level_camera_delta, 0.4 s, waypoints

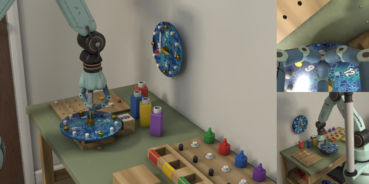R -149 709 1438, 1 100 0, 78 0 -62, 7, tips 0 -12 133, 10 6 132, -9 5 132. Base. Camera 779, 0 41 91, 100 -1 0

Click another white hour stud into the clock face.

R499503498500500500501t500518485i480486478m520487480 B500500500
